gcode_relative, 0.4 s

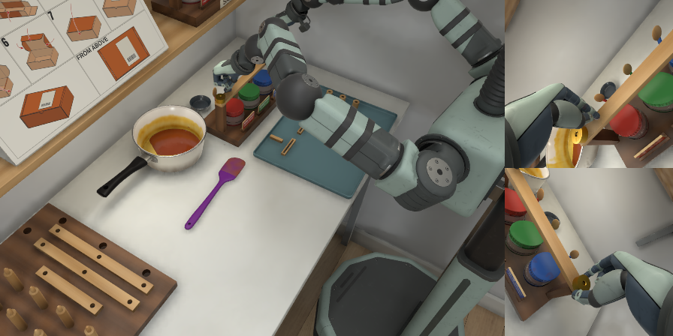R 686 -74 149, -1 0 -100, 90 43 -1, 16, tips 13 19 105, 13 57 106, 6 37 58, -8 34 53. L 651 167 145, 1 0 -100, -99 -16 -1, 0, tips 7 -42 102, 15 -36 103, 5 -36 62, -8 -34 55. Base. Camera -48 888 971, 42 -50 -76, -74 -67 3

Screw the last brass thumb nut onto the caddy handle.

T1 G91 G1 X0.0 Y0.0 Z0.0 A0.0 B0.0 C0.0 S11.8
T1 M100 (thumb) -17.6 7.1 -0.4
T1 M100 (index) 15.6 -6.5 -0.5
